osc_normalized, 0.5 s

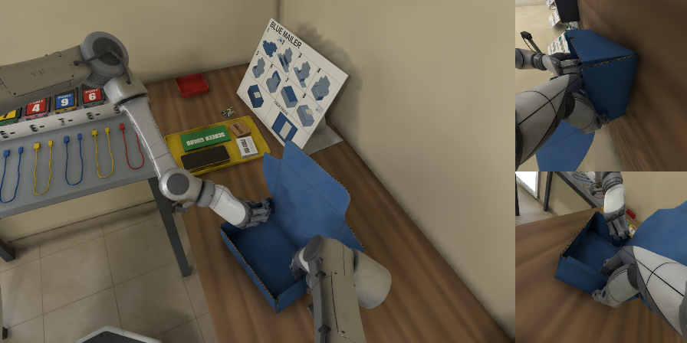R 638 -160 39, 1 0 -100, 3 100 0, 14, tips 16 35 135, 25 65 135, 7 66 135, -12 66 131. L 648 63 58, 86 14 -49, -10 99 10, 3, tips 17 -41 134, 27 -62 135, 2 -60 134, -12 -50 125. Base. Camera 372 -407 795, 34 59 -74, 86 -50 -1

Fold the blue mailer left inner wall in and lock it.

[0.003, -0.001, -0.003, 0.000, 0.000, 0.000, 0.78, 0.000, 0.008, -0.003, 0.000, 0.000, 0.000, 0.000, 0.000, 0.000, 0.000, 0.000, 0.000, 0.003, 0.000, -0.002, 0.000, 0.000, 0.000, 1.00, 0.000, 0.000, 0.000, 0.007, -0.004, -0.004, 0.000, 0.000, 0.000, 0.012, 0.005, -0.008, 0.000, 0.000, 0.000]
